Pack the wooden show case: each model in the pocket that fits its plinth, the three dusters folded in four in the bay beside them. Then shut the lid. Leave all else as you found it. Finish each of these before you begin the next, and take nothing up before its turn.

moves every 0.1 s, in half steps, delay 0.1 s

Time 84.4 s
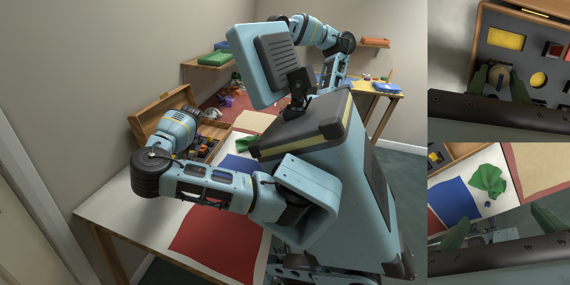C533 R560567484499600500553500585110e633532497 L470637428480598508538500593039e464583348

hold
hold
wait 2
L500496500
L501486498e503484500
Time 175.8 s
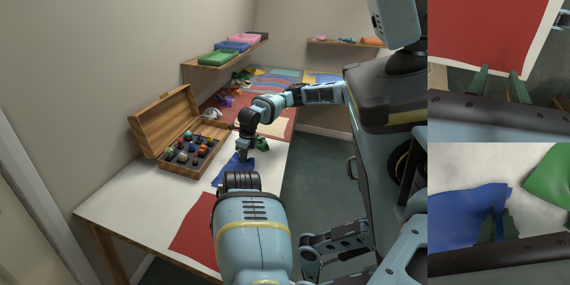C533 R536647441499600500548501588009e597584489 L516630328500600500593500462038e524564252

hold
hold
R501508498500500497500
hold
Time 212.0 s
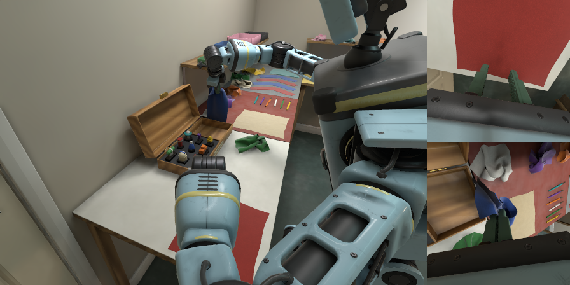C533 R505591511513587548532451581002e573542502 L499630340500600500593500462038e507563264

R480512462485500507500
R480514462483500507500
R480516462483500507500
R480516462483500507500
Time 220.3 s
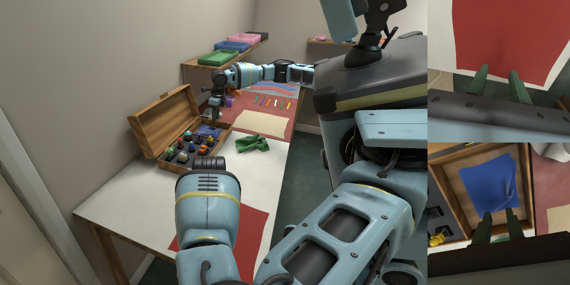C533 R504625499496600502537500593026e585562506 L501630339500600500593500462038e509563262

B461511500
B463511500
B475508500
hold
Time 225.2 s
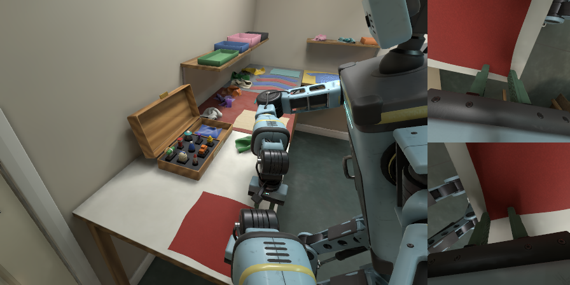C533 R545646369500600500407500538033e557579445 L525647317500600500593500463035e530567244

R500512500 L500510500
R500512500498498499500 L500510500500500500497
R500510500
R500508500 L500508500500500500490
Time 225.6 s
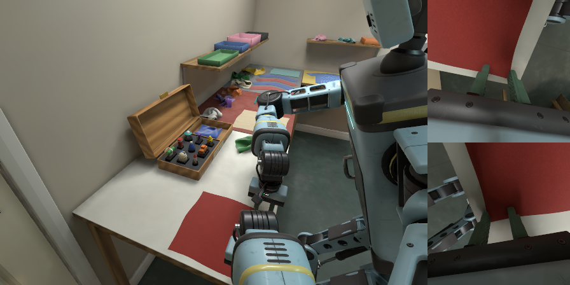C533 R545647369499600500407499537033e557579445 L525647317500600500593500463032e530567244

hold
R499506502 L498506499500500500509
R496506502 L496506499
R495506504500500500497 L494506501
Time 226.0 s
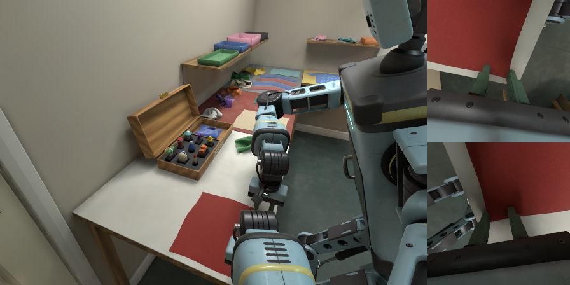C533 R545647369500600500407500537033e557579445 L525647318500600501593500463034e530567244

R493506503 L492506501500500500496
R492506504500500497492 L489506502500500500490
R489506505 L490506503
R492508504500500500494 L490506503500500500490
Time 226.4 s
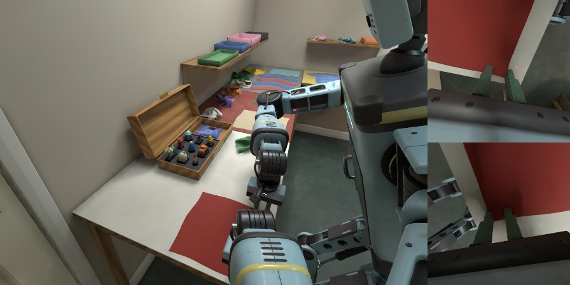C533 R543647370500600500407500537022e557579445 L523647318500600500593500463024e529567245

R492508504500500500500 L490506503
R492506504501500498494 L490506503500500500494
R491506506 L490506503
R495508504500500500495 L492506501500500500495
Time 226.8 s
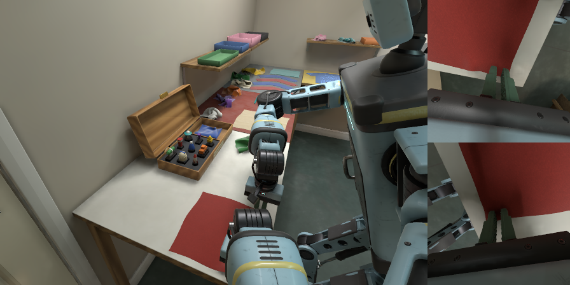C533 R542647370500600500407500537010e557579445 L522647319500600501593500463010e528567246

R495508504500500500495 L494506501500500500495
hold
R500506500 L498504499
hold
L498506499
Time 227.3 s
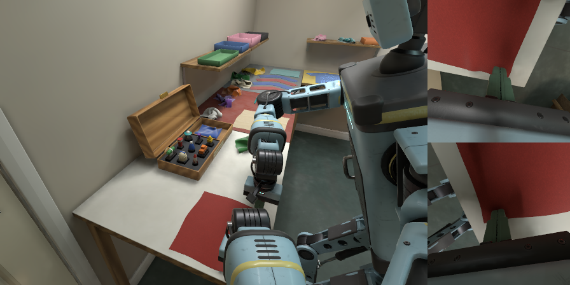C533 R541647370500600500407500537000e557579446 L521647319500600501593500463000e528567246

hold
hold
hold
R502508501
hold
hold
R502506501
hold
hold
R500508500
hold
hold
R502506501
hold
hold
R500508500
hold
hold
R502506501 L498508499
hold
L498506499
R500508500
hold
hold
hold
R502506501
hold
hold
R500508500
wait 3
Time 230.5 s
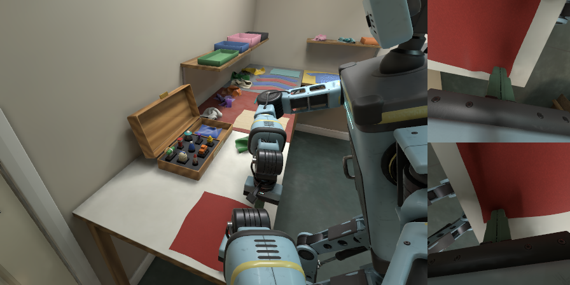C533 R541647370499600500407499537000e557579446 L521647319500600501593500463000e528567246

R502506501
hold
hold
R500508500
hold
hold
hold
R502506501
hold
hold
R500508500
hold
hold
hold
R502506501
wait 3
R500500500498502499500 L498500499499498502500
R502492501500502497540 L498492499497498500540
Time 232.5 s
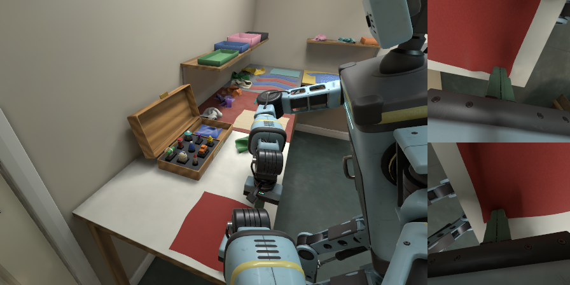C533 R541647370500600500407500537000e557579446 L521647319500600500593500463000e528567246

R507488500 L499488502
R513490499 L498488503
R512496501
R504500501 L499500502
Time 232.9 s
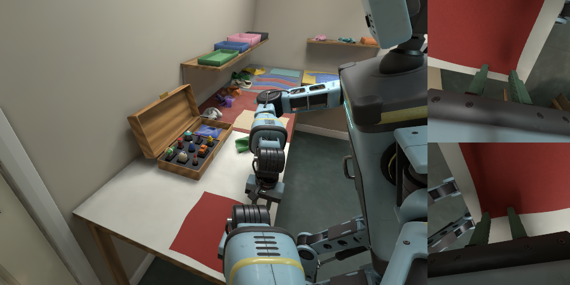C533 R543645371500600500407500538040e557579446 L521645319500600500593500463040e528567246

hold
hold
hold
R504506498 L506506499500502500500
R510514492 L511514498502502501500
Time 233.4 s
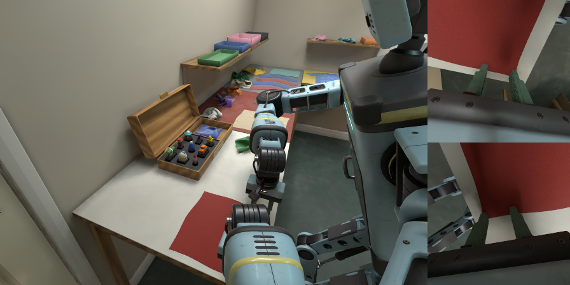C533 R543645370501600500407501538040e557579446 L521645319500600499593500463040e528567246

R512518494 L512518496
R507518497 L505516496
R503516500500500500500 L501516498
R503514500 L501512498
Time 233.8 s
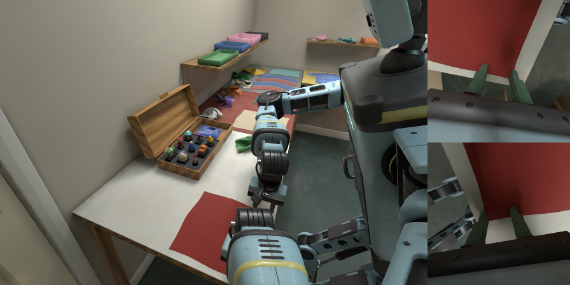C533 R544647370499600500407499538041e557580445 L522647319499600500593501463040e528568246

R503510500 L501510498
R503508500 L501508498
R503508500500500497490 L501506498500500500490
R503506500500500497490 L501506498500500500490
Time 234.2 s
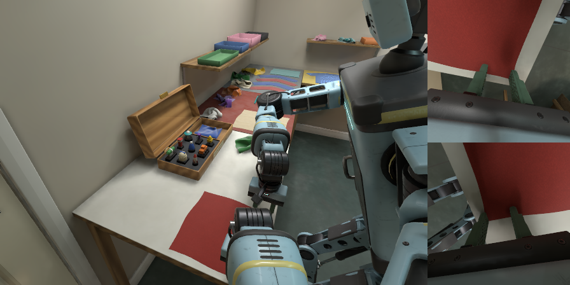C533 R545647369499600500407499538037e557580445 L523647319500600500593500462040e528568246

R503506500500500497490 L501506498500500500490
R502506501498500499490 L500506497500500500490
R500506500498500499490 L500506497500500500490
R500506500501500498490 L500506497500500500490
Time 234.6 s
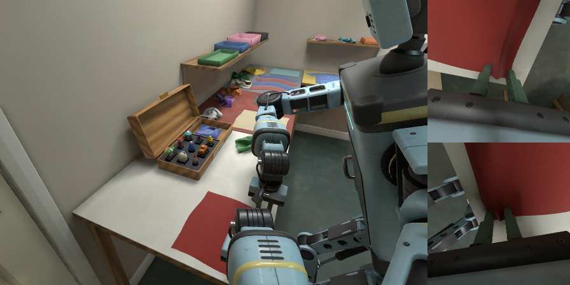C533 R545647369499600500407499538018e557580446 L523647319500600501593500462020e529568245

R500508500501500498491 L498506499500500500490
R502508501498500499494 L498506499500500500490
L500508500497500500495
R500506503501500498500 L501506498497500500495
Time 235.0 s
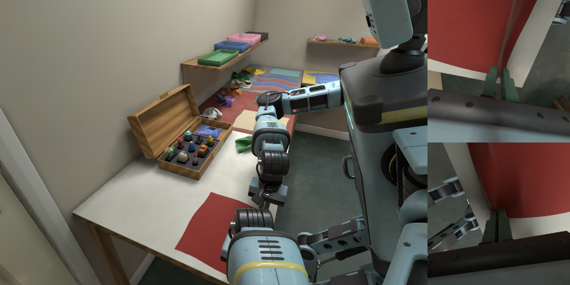C533 R545647369499600499407500538003e557580446 L523647319499600500593501462003e528568246

L501506498
R500508503
hold
hold
L501508498
hold
R500506503
L501506498
R500508503
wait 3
R500506503 L501508498
hold
R500508503
L501506498
hold
hold
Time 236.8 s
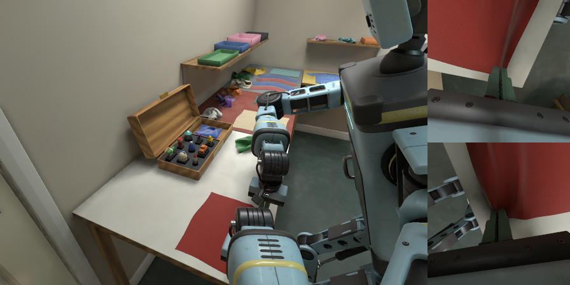C533 R545647369499600500407500538003e557580445 L523647319499600500593501462002e528568246

R500506503
hold
R500508503
hold
L501508498
hold
R500506503
L501506498
R500508503
hold
hold
hold
R500506503 L501508498
hold
R500508503
L501506498
hold
hold
hold
R500506503
L501508498
hold
R500508503 L501506498
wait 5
R498502503 L498500499
R494492505 L494492501
R485476507 L485474504
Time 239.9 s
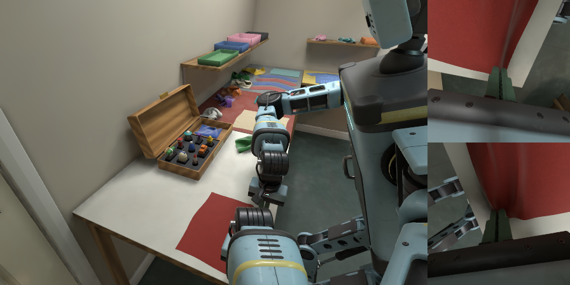C533 R544646370500600500407500538003e557580446 L522646319500600500593500462002e528568246

R479460510 L480458508
R474456513 L473454510501500498500
R470456515 L469458513
R465460515 L465460515
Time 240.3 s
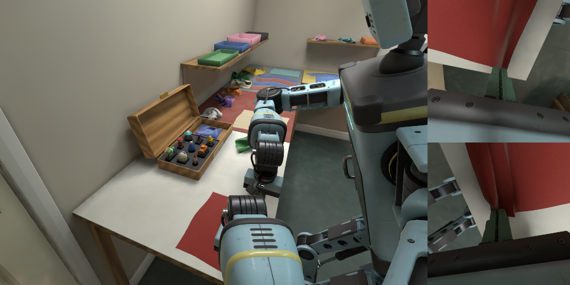C533 R539637372500600500407500538003e556575448 L517637321500600500593500462002e527565247

R462464515500502500500 L462464515500502500500
R460470519 L459470517
R456476521 L455476520
R452486523 L453486521
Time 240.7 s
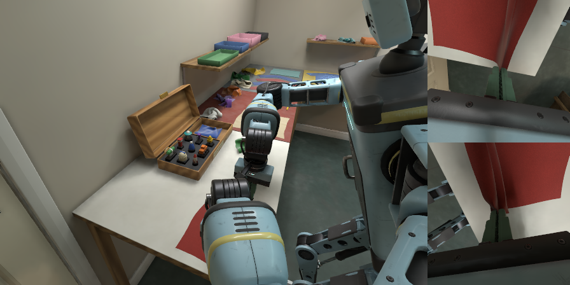C533 R530630376500600500408500539003e556570449 L508630325500600500592500461002e523564250

R451496522500502500500 L452494520500502500500
R451508522e498492499 L452506520e478500528
R453516521 L453516518
R457526519 L456526518
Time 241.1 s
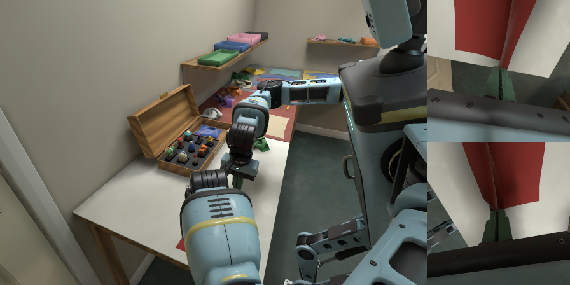C533 R520631380500600500408500539003e555569449 L498631329501600500592500460002e519564256

R461534517500502500500 L461532517
R465540515 L465540515
R470544515 L469542513500502500500
R475540512 L473540510
